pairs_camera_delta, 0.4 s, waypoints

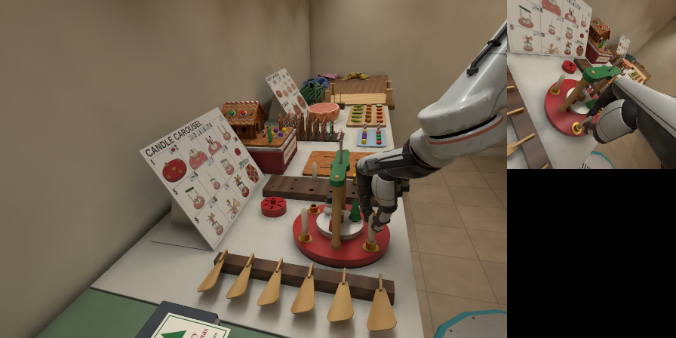R 253 105 639, 9 87 48, -18 -46 87, 1, tips 21 50 176, 23 81 178, 9 64 89, -14 61 79, -31 60 72. Base. Camera 485, -10 -91 -41

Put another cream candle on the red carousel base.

position x=+0 y=+1 z=+0 rotation rx=-0.1 ry=+0.0 rz=+0.0 grip=+4 thumb thumb_x=+0 thumb_y=-2 thumb_z=+0 index index_x=-1 index_y=+3 index_z=+0 middle middle_x=+0 middle_y=+0 middle_z=+0 ring ring_x=+0 ring_y=+0 ring_z=+0 little little_x=+1 little_y=+0 little_z=+0
